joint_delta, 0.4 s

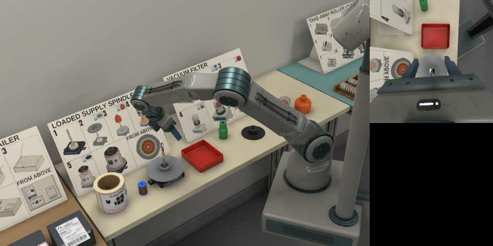R joints -42 42 -47 87 6 75 -65, 562 26 187, -21 -40 -89, -89 46 0, 68. Torso joints 545. Base. Camera -47 1205 1133, 35 -75 -56, -92 -37 -8

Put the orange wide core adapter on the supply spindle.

R525399472657468399461500 B500500500
